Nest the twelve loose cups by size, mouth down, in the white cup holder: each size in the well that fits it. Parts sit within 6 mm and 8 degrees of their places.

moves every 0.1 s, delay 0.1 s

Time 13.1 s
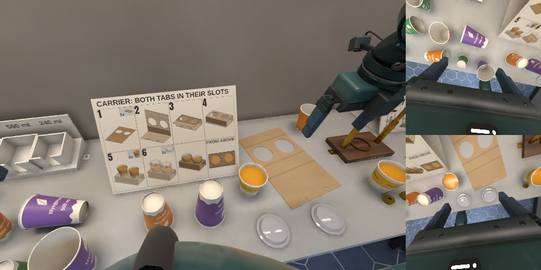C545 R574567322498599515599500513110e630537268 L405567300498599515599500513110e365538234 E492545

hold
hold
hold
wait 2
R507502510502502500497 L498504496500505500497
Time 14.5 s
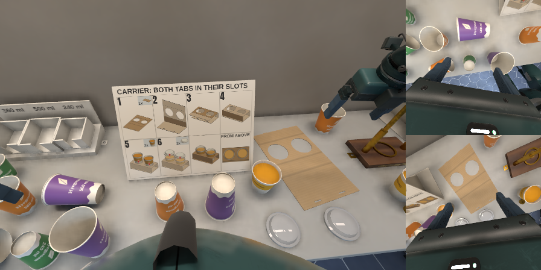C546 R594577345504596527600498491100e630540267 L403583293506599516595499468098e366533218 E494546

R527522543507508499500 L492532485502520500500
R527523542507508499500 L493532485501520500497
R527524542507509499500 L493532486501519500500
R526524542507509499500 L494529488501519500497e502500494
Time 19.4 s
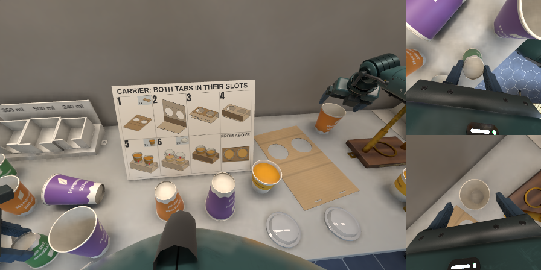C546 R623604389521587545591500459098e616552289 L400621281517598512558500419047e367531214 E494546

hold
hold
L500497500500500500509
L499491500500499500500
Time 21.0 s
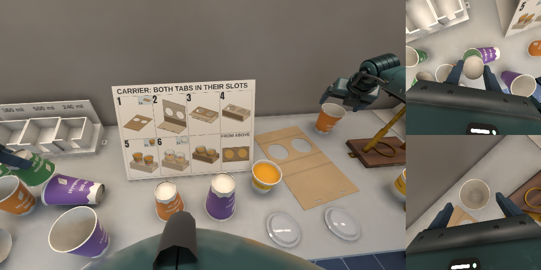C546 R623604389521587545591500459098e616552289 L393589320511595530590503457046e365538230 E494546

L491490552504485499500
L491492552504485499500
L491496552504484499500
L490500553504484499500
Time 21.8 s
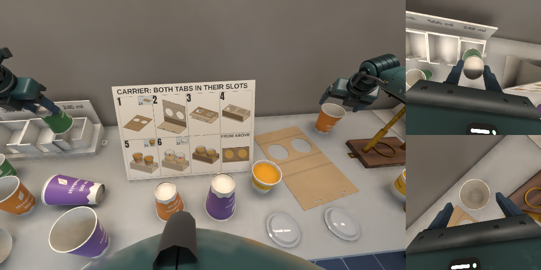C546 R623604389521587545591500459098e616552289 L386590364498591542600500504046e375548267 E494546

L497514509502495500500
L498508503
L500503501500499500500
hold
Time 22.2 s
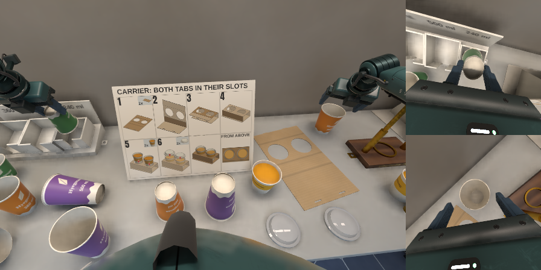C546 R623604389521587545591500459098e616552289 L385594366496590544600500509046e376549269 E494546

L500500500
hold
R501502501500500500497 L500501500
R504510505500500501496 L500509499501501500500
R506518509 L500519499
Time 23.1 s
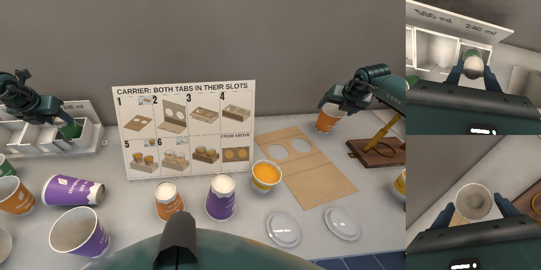C546 R626613394520587545591500459088e611555294 L385605368496590544600500509046e376552269 E494546

R502508504500500500497 L499517506
L499515504
R500500500500500500497 L500509502
L500503501500500501523
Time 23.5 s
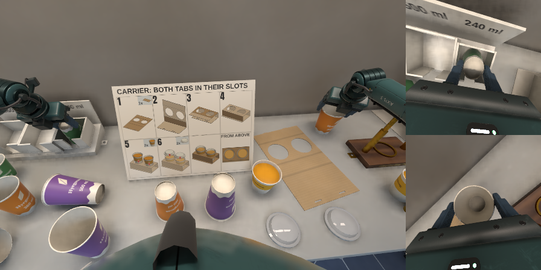C546 R627616395520587545591500459084e608556296 L385612370496589545600500509046e378555271 E494546

hold
L500500500500500500500
L500499500
hold
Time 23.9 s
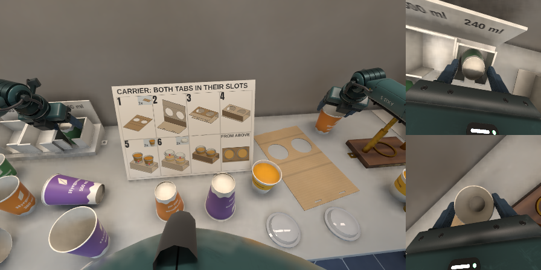C546 R627616395520587545591500459082e608556296 L385612370496589545600500508069e379555272 E494546

R500500500500500500497
R500500500500500500496
R500500500500500500509
R500500500500500500497
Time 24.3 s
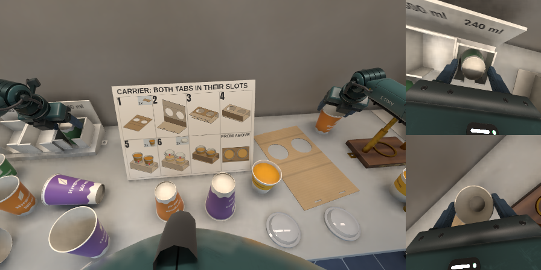C546 R627616395520587546591500459080e608556296 L385612370496589545600500508069e379555272 E494546

hold
hold
hold
hold
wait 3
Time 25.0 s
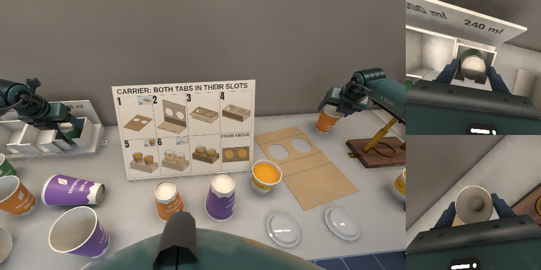C546 R627616395520587545591500459078e608556296 L385612370496589545600500508069e379555272 E494546

R500497500 L500487497
R500491500 L502474493500500499504
R500480500 L509471488501500495500
R500469499500500500497 L517478484501501491500
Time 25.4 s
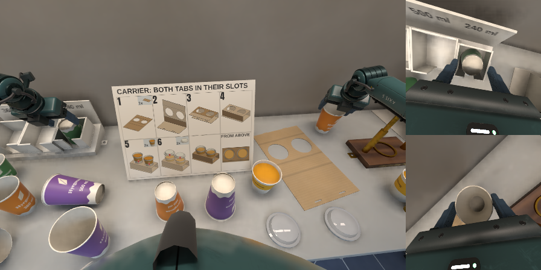C546 R626612395520587545591500459078e609555296 L386604367498589545600497509073e376552268 E494546

R496458498500500499496 L523482482500501486500
R492450496500500499509 L527483482500501482500
R487447493500500500497 L528484481501501481500
R482448491 L528484481501501481500
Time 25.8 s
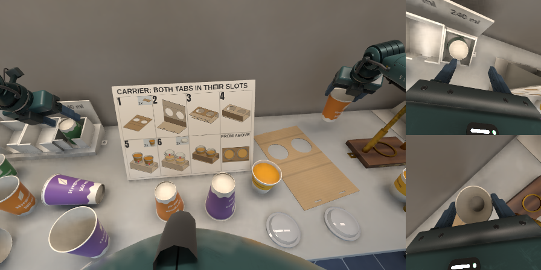C546 R624595394521586546591500459077e612550294 L396597361517587546597478508073e373551263 E494546

R475451488500499502500 L528484481501501481500
R470453486500499503496 L528485482501501480500
R464456484502498508500 L528485481501501480500
R460460483503497512500 L528484481501501481500
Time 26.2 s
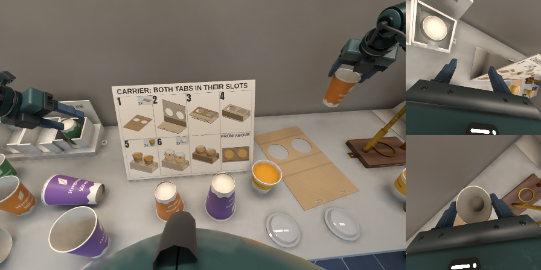C546 R613574389517587547591504459074e616543291 L408591352541578547587451506073e369551255 E494546

R457465482503496515500 L528484481501501481500
R454468481503495515500 L528484481501501481500
R451470480503495515500 L527484482501501481500
R449473479503496516500 L527484482501501481500
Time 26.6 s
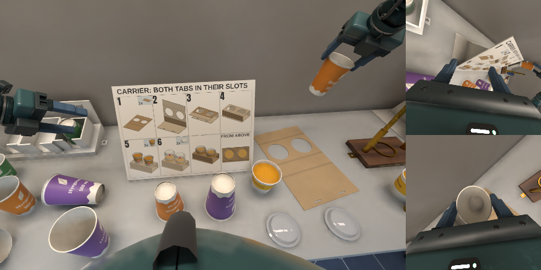C546 R594559381497585552591524466074e619540287 L420584344561564547570429504073e367550247 E494546

R447477478503496516500e505497493 L528484482501501481500
R447480477503496516500 L528484481501501481500
R446482477502496516500 L527483481501501481500
R445485477502496516500 L527484482501501481500
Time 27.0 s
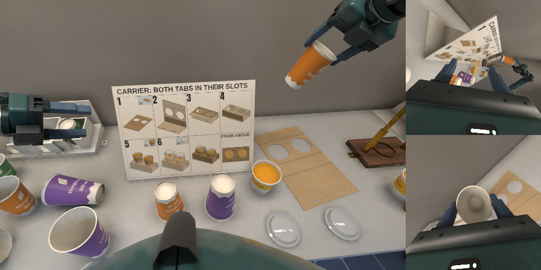C546 R569548371473578556583548473073e621539284 L433576335578541547545411503073e366548239 E494546

R445487476502495516500 L527484483501501480500
R445489476502495516500 L526484483501501480500
R445491476501496516500 L523485485502501481500
R444493476501496516500 L521487488502501482500
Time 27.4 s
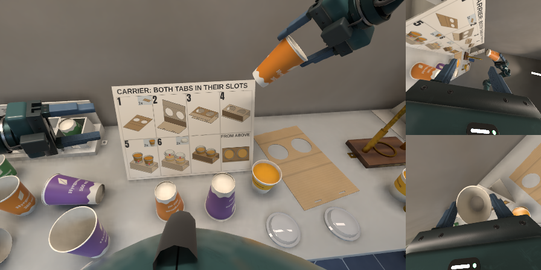C546 R549543362455569556573565479073e621541284 L443570329586520547522402501073e365548236 E494546

R445496475501495515500 L517491491501500484500e501506500
R446498475501495515500e495507507 L513493494500500488500
R446500475501496516500e492507509 L508496497500500493500
R446503475501496516500 L504498498
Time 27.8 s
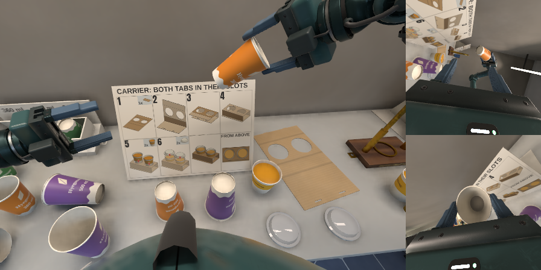C546 R522542350435554554555582485073e618544288 L450567325588501547501400500073e366551235 E494546

R446507475500496516500
R448510476500496516500 L500500500
R449513477500496515500
R451518478500496515500
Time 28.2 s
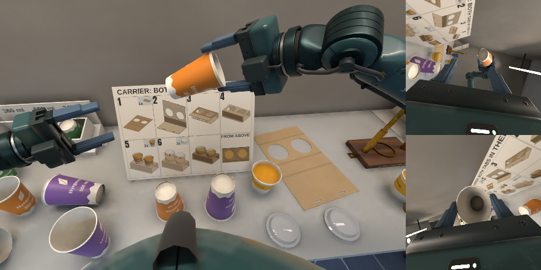C546 R502545341423539550539591488073e613551293 L450567325588500547500400500073e366551235 E494546

R454524479500496516500
R459530480499496516500e476549498
R469533485499496516500e482549487
R479533491499497515500e489545479
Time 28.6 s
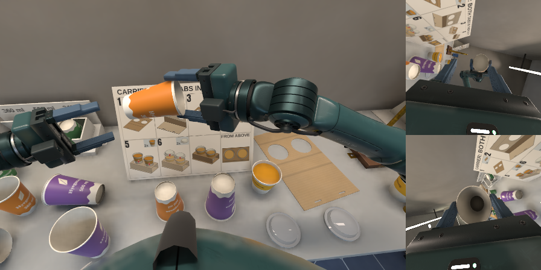C546 R483556332413521545518598488073e602568296 L450567325588500547500400500073e366551235 E494546

R490526495499497512500e494534478
R496516498500498509500
R499508500500499505500
R500503500500500502500e499507494
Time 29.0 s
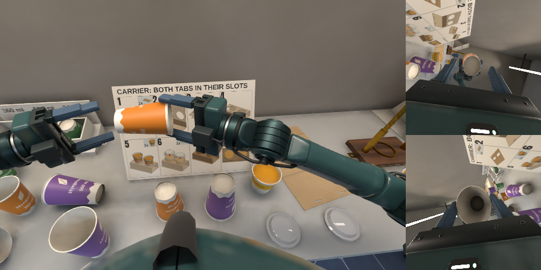C546 R479566330409507541502599488074e598583288 L450566325588500547500400500073e366551235 E494546

R500501500500500501500e499505496
Re499502498
hold
hold
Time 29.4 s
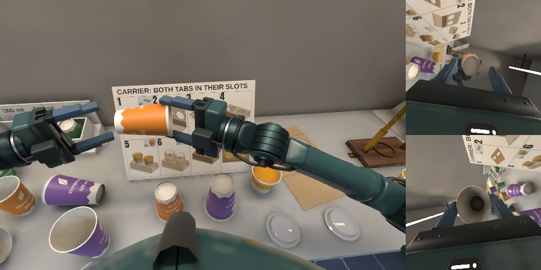C546 R479567330409506541501599488073e598585286 L450567325588500547500400500073e366551235 E494546

L508502498501500499497
L516504497501500499496
L520503499500500500509
L519501501500500500497
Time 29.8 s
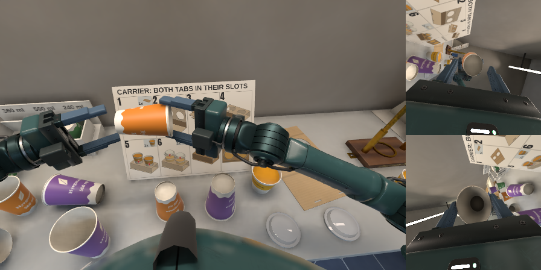C546 R479567330409506541501599488073e598585286 L454568324588499547499400499069e366553236 E494546

L518500501
L515500501
L508499501500500500497
L503500500
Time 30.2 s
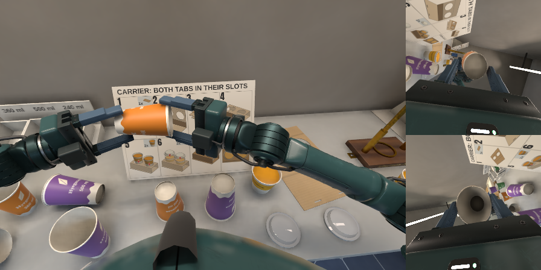C546 R479567330409506541501599488073e598585286 L461567325588499547499400499063e368557240 E494546

L500500500499500500497
hold
L499500500500500500497
hold
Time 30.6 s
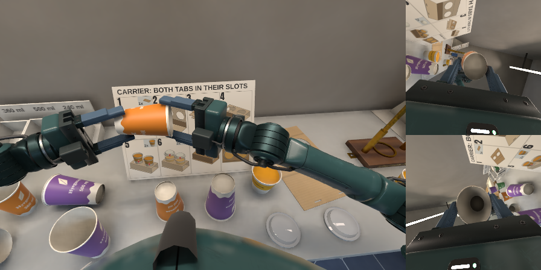C546 R479567330409506541501599488073e598585286 L461567325588499547499400500057e368558240 E494546

L500500500500500500497
hold
hold
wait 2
R500500500500500500529e499502499 L501500500500500500497
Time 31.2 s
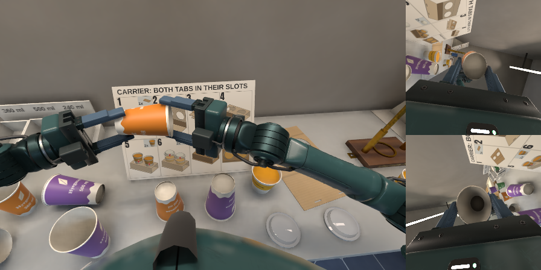C546 R479567330409506541501599488073e598585286 L461567325588499547499400500054e368558240 E494546

Re499504498 L501500500500500500496
hold
L498501501
L488501501500500502500
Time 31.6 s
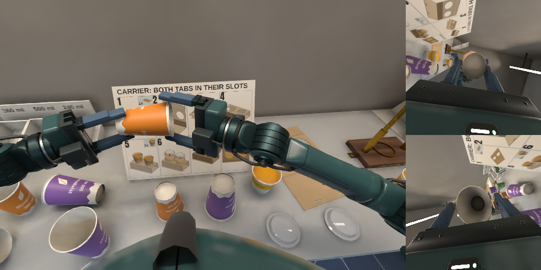C546 R479567330409506541501599488096e597586286 L462567325588499547499400500051e368558240 E494546

R502500499 L475502502500499505500
R513499494e512499490 L464504506500499510500
R523499489500499499497e524492485 L458507510501498514500
R523502489501497496500e527481491 L454508512501498517500
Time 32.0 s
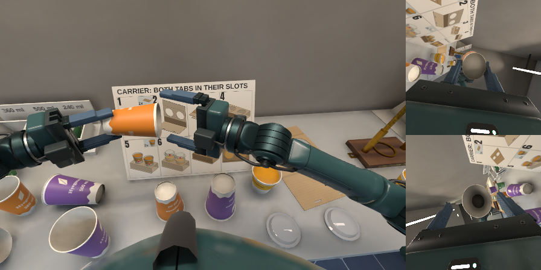C546 R481566329409506541501599488102e600586284 L452568326588506548507400500051e366552237 E494546

R516505491502496491497e524471501 L452508512500498518500
R511509491504494487500e521463509 L451508513500498518500
R510512491504492485497 L452509514500498518500
R511514491504491483500 L452509514500498519500
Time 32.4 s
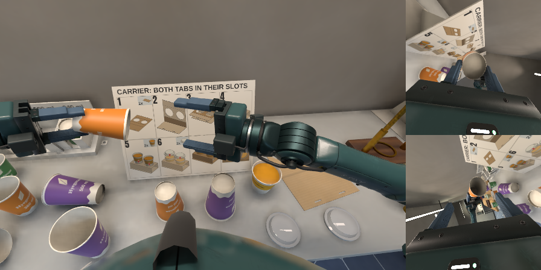C546 R489568325408515536513599492096e610575283 L432572332582527550532405499051e365544233 E494546

R512513491505491483497 L451508514500498518500
R512513491505491483500 L451508514501497518500
R511514491504492483497 L451509514501497518500
R511515491504491483500 L450509514500498518500
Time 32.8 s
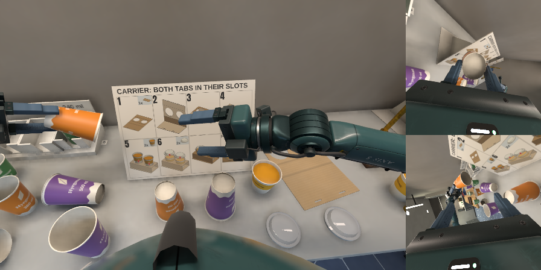C546 R494573321410535527537593501090e615560286 L411575338570547553556417500051e365543234 E494546

R511515492505491483497 L450508514500498518500
R512514492505491483500 L451508514501497518500
R512514492505492483497 L450508514501497519500
R512514492505492483500e495488508 L450508514500498519500
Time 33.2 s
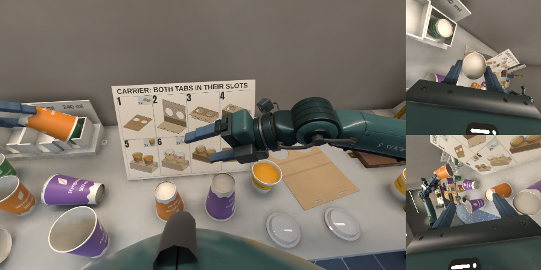C546 R499580318419556519558580513084e616554288 L390579344554564555576435502051e365545238 E494546

R512514493504492483497 L450508515500498518500
R512514493504491483500 L450509515500497518500
R512515493504491483497 L450509514501497518500
R512514494505492483500 L450508514501498519500
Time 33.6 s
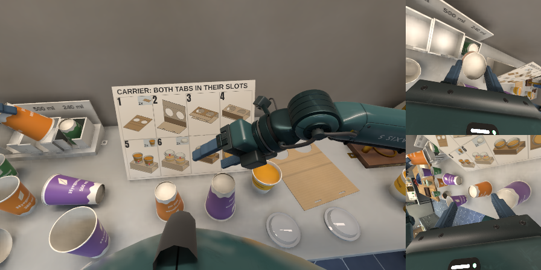C546 R504586315433573514574562526078e614551291 L368582350533575557590457504051e367547246 E494546

R511513495505492483500 L450508515501498519500
R510512495505492483500 L452509515501497518500
R510511496505492483500 L455509514500497518500
R510510496504491483500 L465509512500498515500
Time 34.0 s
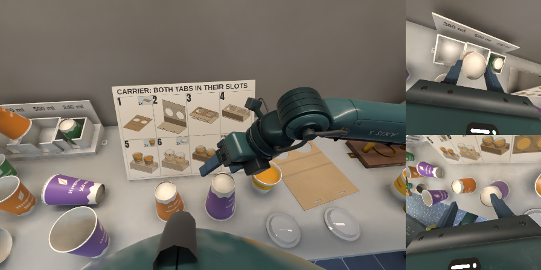C546 R509591312452587513583540539075e610549296 L347586356511581558598482507051e369549254 E494546

R510510497504491482500 L476508509501499511500
R509509498505492483500 L486506505501499507500
R507508498505492484500e479492516 L493502503
R505507499504494486500e481491515
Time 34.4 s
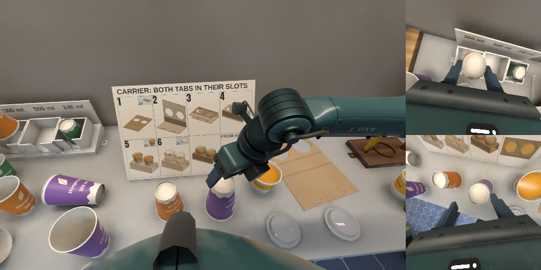C546 R513596311473595514584516552075e603547303 L335589359496581558600499509051e371549260 E494546

R504506500502495490500 L500500501
R502504500501497494500
hold
hold
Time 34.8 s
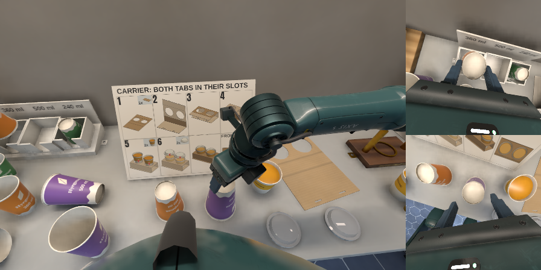C546 R514598311487598517581501558075e596544308 L335589360495581558600500509051e372549261 E494546

hold
R499510503500500500497 L498510500501500501500
R498520506500500500509 L497520502
R497523506500500500497 L497527504500501501500
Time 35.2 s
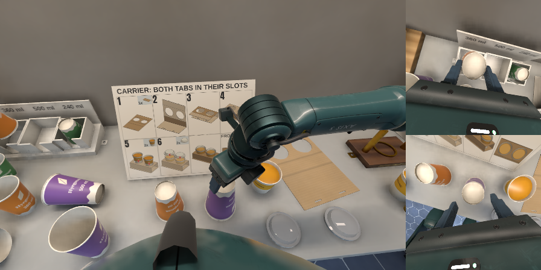C546 R514601312488598517581500558072e596546308 L334591360494580559600500509051e372551261 E494546

R497519504 L499527507
R498516502 L499524507
R498514502500500500497 L500520507
R499509502 L500517506
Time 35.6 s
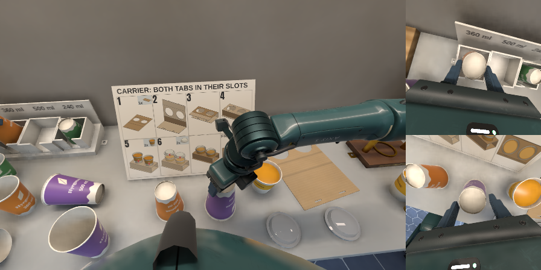C546 R513608313488598517581500558069e595549308 L334601362495581559600501508051e374554265 E494546

R500503500500500500497 L500515504
L499509502
R500499500500500500497 L500503501501500500525
hold
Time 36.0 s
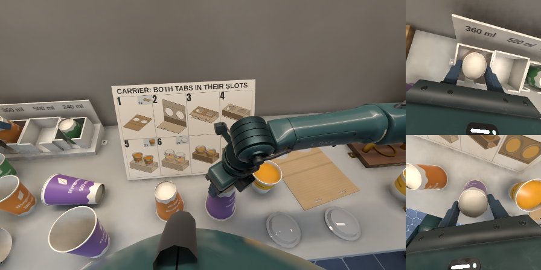C546 R513610313488598517581500559063e594551308 L334607364495580559600501508051e377556268 E494546

hold
hold
R500500500
hold
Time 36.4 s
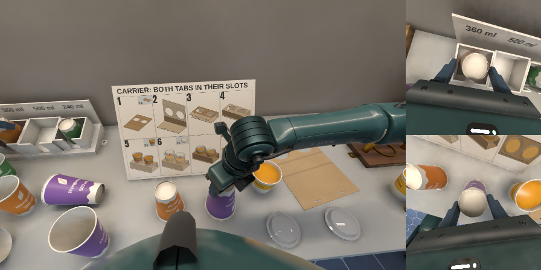C546 R513610313488598517581500559061e594550308 L334607364495580560600501508076e377556268 E494546

hold
R500500500500500500497
R500500500500500500496
R500500500500500500509
R500500500500500500497
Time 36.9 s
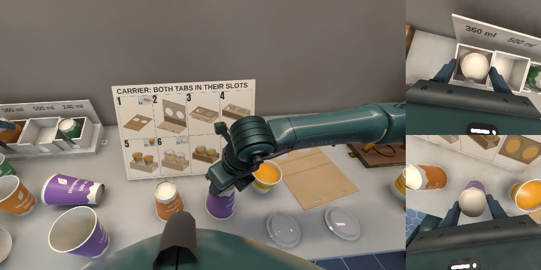C546 R513610313488598517581500559059e594550308 L334607364495580560600501508076e377556268 E494546

R500500500500500500496
R500500500500500500509
R500500500500500500497
hold
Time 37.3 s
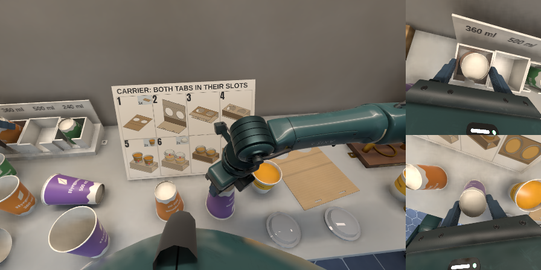C546 R513610313488598517581500559058e594550308 L334607364495580560600501508076e377556268 E494546

hold
R500500500500500500496
R500500500500500500509
R500500500500500500497
R500500500500500500496
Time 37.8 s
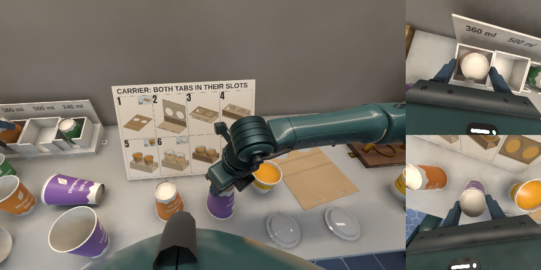C546 R513610313488598517581500559056e594550308 L334607364495580560600501508076e377556268 E494546

R500500500500500500509
R500498500500500500497 L500493498
R500495500 L500480495
R501487500500500500509 L507471488498500500500
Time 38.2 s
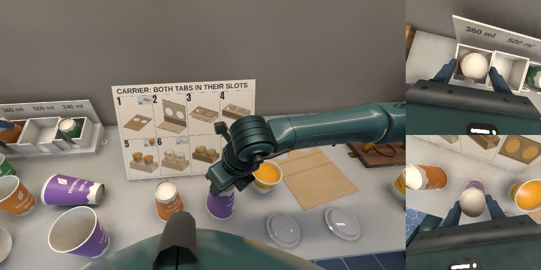C546 R513609313488598517581500559055e595550308 L334604363495580560600501508076e375555266 E494546

R503478500 L520470480497500500500
R508469501 L531474473495500499500
R518463502 L538478469493500499500
R528461503 L541479468492500499500
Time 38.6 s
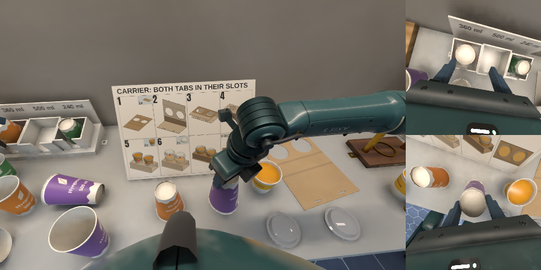C546 R515599314488598517581500559055e596546307 L343593354495583555600501508076e370550254 E494546

R537463504e535477475 L542480467491500499500
R542467505e538481469 L541480467491500498500
R544470506e537486463 L541480468491500498500e497490489
R545473506e534490460 L542480468492500499500e497488485
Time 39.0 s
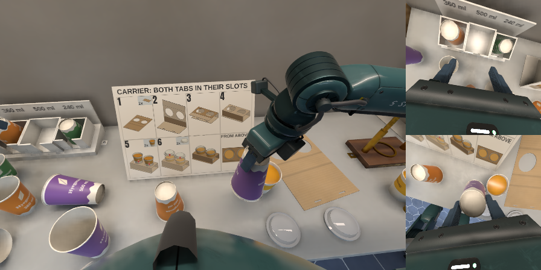C546 R534583316488598517581500558055e614536293 L362584339495590544600501509076e365543241 E494546

R547475507 L543482468492500499500
R548476507 L542480467492500498500
R548477507 L542481468491500498500
R548479507 L542481468491500499500
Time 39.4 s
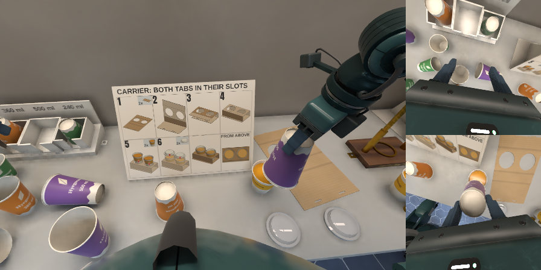C546 R552573318487598517581501558055e624534279 L378577327496594535600500509076e365540236 E494546

R547481506 L543481468491500499500
R543484506 L542481468491500499500
R535487505 L541482469491500498500
R524492503 L537484472492500498500
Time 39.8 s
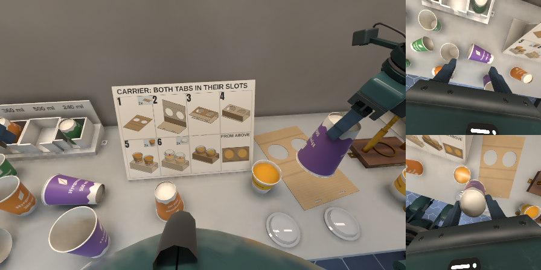C546 R571565321488598516581501558055e630535265 L396569313497597523599501510076e365539237 E494546

R511496502501500500500 L530486477493501499500
R503499501 L521490485495501499500
L511495493
hold
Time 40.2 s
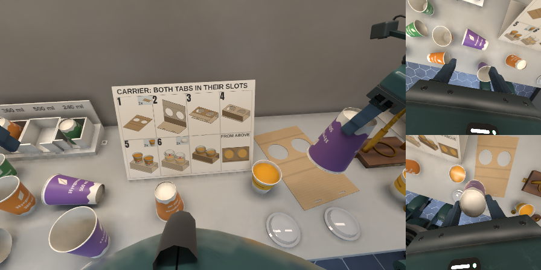C546 R576564321488598517581500558055e631535260 L407564305498599516600500510076e365539241 E494546

hold
hold
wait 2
B499501500
B499504500
